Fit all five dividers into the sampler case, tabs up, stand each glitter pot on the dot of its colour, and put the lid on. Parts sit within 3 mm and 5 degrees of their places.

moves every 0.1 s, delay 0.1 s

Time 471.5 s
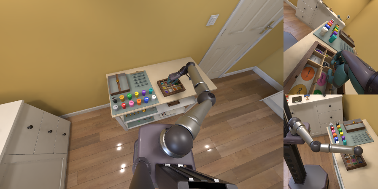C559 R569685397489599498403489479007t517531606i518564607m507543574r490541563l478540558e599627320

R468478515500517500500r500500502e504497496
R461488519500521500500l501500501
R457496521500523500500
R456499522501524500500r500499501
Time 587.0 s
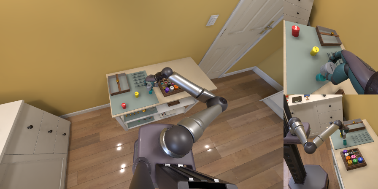C559 R516665377500600499413500550033t515522624i524570625m507570625r490542556l478542551e608623309

R561499535e505503491
R561499535e503503494
R561499535e500503499
R561500535500499499500e498500503
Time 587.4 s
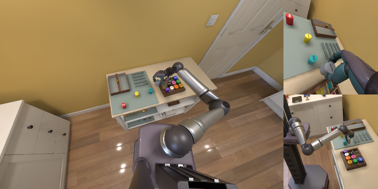C559 R537665389500600499413500550033t515522624i524570625m507570625r490542556l478542551e611625305

R561499535e495498509
R560499535e493496512
R557499533e491496515
R551499530
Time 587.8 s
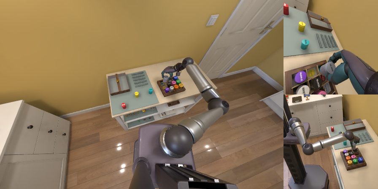C559 R557665401500600499413501549033t515522624i524570625m507570625r490542556l478542551e609624307

R540501523
R526504515
R514506507
R506506503
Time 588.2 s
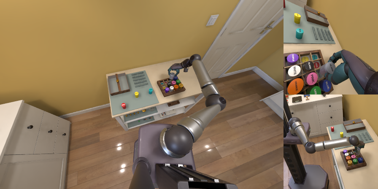C559 R572666410500600499413501549033t515522624i524570625m507570625r490542556l478542551e606623312

R502505500
hold
R499501499
R499500499
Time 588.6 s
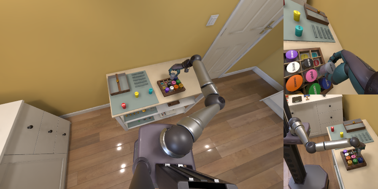C559 R574668411501600499413501549033t515522624i524570625m507570625r490542556l478542551e606623313

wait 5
R498499499
Rt505542482r500501500
R498499499
hold
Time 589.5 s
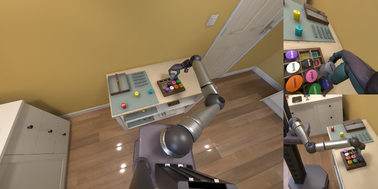C559 R574668411501600499413501549033t516522624i524570625m507570625r490542556l478542551e606623313

hold
R498510499500499500500
R497522500
R497534500500499500500e494519501
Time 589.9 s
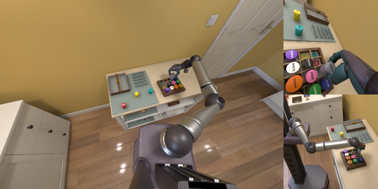C559 R573670411501600499413501549033t516522624i524571625m507570625r490543556l478542551e606624313

R498537500e494521501
R500532499e495518500
R500525499e496513500
R500514499
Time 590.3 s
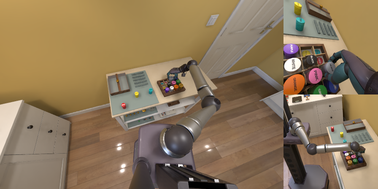C559 R573681411501600499412501548033t516522624i524571625m507570625r490543556l478542551e604630313

hold
hold
hold
R499500499t502522494i499489498m499489497
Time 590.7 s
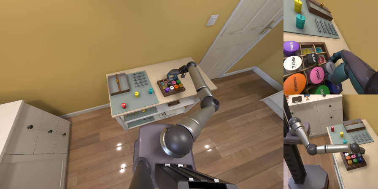C559 R573684411501600499412501548033t516522624i524571625m507570625r490543556l478542551e604631313

Rt500499500i500499500m500499500
Rt500498500i500502500m500502500
Rt500497500i500504500m500504500
R500500499t500493500i500509500m500508500r500499502l500499501
